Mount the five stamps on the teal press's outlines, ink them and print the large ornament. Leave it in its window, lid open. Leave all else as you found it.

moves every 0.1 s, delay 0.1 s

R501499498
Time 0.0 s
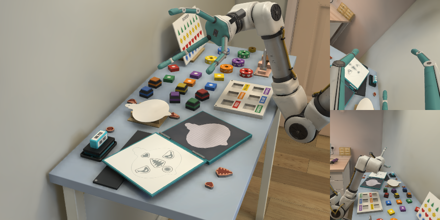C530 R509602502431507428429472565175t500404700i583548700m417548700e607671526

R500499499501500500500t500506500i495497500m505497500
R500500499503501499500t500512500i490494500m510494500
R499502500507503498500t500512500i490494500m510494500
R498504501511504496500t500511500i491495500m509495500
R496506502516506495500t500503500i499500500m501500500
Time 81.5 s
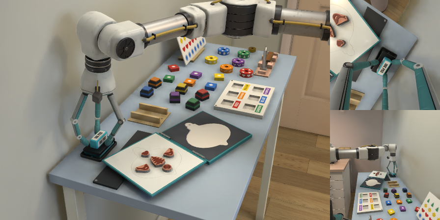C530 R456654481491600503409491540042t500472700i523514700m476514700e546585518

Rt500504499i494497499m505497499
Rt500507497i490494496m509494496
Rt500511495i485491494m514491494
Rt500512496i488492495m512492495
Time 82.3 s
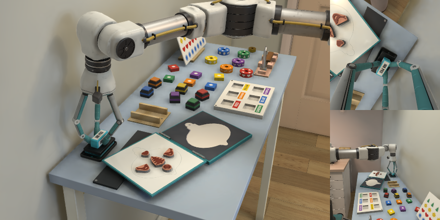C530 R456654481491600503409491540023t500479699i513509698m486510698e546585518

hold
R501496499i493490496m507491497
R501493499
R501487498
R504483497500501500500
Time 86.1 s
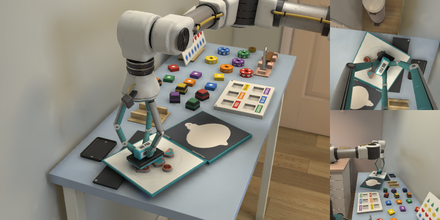C530 R486648460500600500432500573023t500477699i514506698m486507698e550581527

R500498499
R500495499t500514496m503492498
R500494499
hold
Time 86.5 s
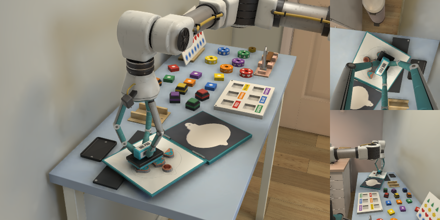C530 R486648460500600500432500573023t500477699i514507699m486507698e550581527

R501500499
R501506499e500500500
R501507499e500501500
R501503499
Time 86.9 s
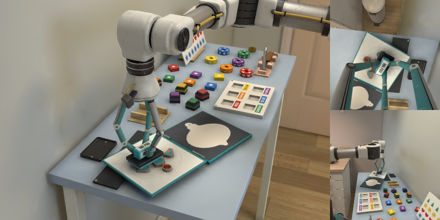C530 R486648460500600499432500573023t500477699i514506698m486507698e550581527

R501498499
R502494498
R507492493
R513492486
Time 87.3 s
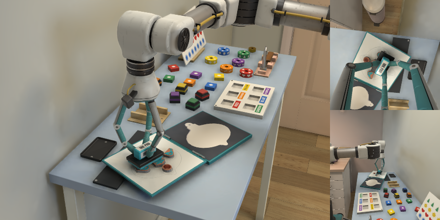C530 R486648460500600500432500573023t500477699i514507698m486507698e550580527

R518495481
R519500480
R514505486
R508509492
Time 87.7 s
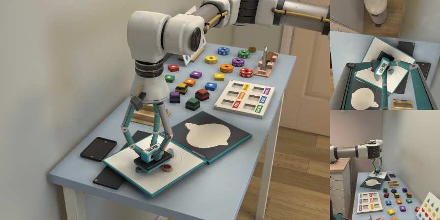C530 R491647455499600500432500573024t500477699i514507698m486507698e550580526

hold
hold
R501498498
R502495500
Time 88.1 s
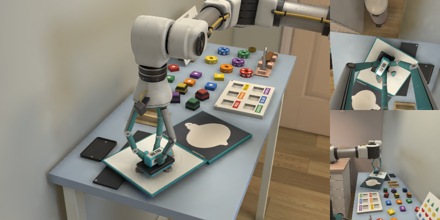C530 R492648454499600500432500573023t500477699i514507698m486507698e549581526

R508492505
R514492512
R519495518
R520500519
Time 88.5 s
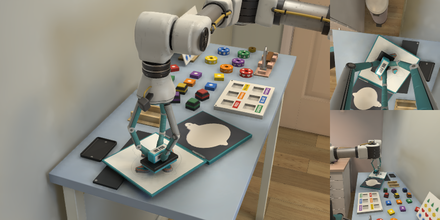C530 R495647456499600500432500573023t500477699i514507698m486507698e551580528

R515505513
R508508506
R503507501
hold
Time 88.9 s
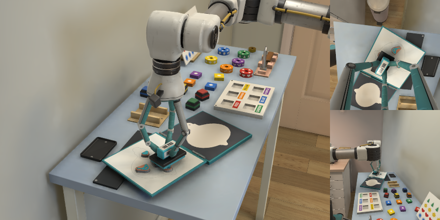C530 R499648460499600499432500573023t500477699i514506698m486507698e554581535

R501499499e500497500
R501495499
R501494499
hold
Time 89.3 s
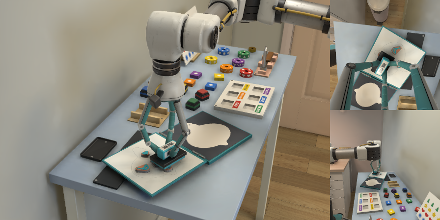C530 R500648460500600500432500573023t500477699i514507698m486507698e554580535

R500500499
R500506499
R500507499
R501503499
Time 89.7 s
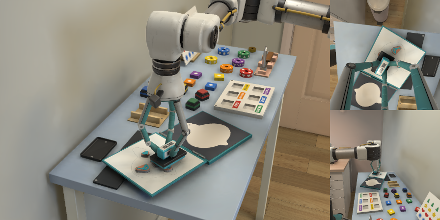C530 R499648460500600500432500573023t500477699i514506698m486507698e554580535

R501498499
R500494499
R500491499
R500488499
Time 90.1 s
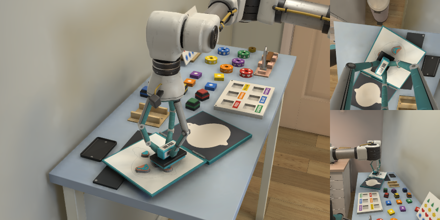C530 R499648460500600500432500573023t500477699i514507698m486507698e554580535

R501490499
hold
hold
hold
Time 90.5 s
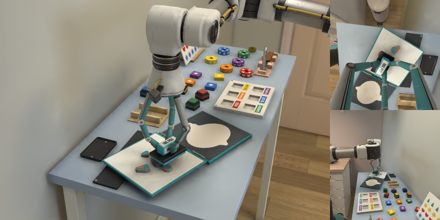C530 R499645461500600500432500573023t500477699i514507698m486507698e554579535

hold
R501496498
R500493499
R496489500500499500500
R488488503500497501500
R473492510501493502500
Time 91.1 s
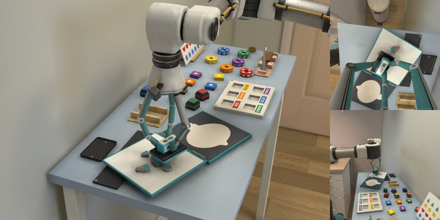C530 R499644461500600500432500573023t500477699i514507698m486507698e554578535

R459499516502489503500
R447506522502486503500
R440510524502484503500e490506480
R437511526503483504500e489506476
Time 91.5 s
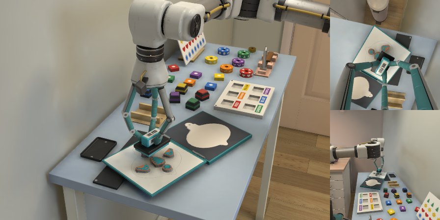C530 R487643465497600500424498565023t500477699i514507698m486507698e552578532

R437511525503483504500e488506471
R440512524503484504500e488508468
R445513522503485504500e488509466
R459512517503489503500
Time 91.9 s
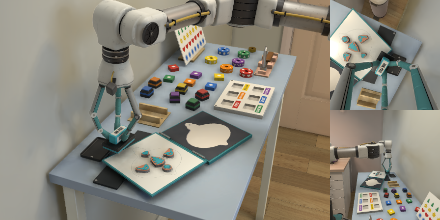C530 R466647474494600502413494550023t500477699i514507698m486507698e548580523

R475510510502493503500
R488506505
R496502501
R500499500501499501500
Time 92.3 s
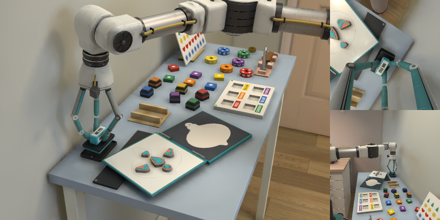C530 R455651479491600503409491540023t500477699i514507698m486507698e546582515

hold
hold
R501499499
hold
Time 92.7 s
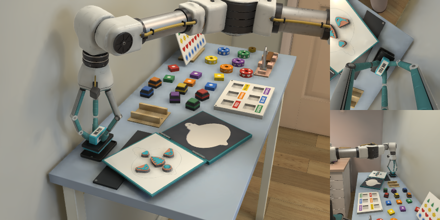C530 R455651480491599504409490540023t500477699i514507698m486507698e546583516

hold
R501500498
R501501498
R501503498
R501505499499500499500
R501505499
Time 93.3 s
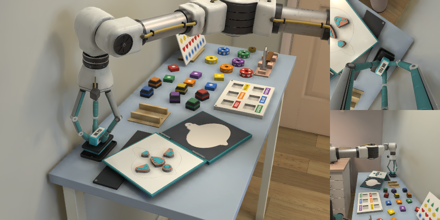C530 R455652480491599504409490540023t500477699i514507698m486507698e546583516

R501505499
R501504499
hold
R501501499
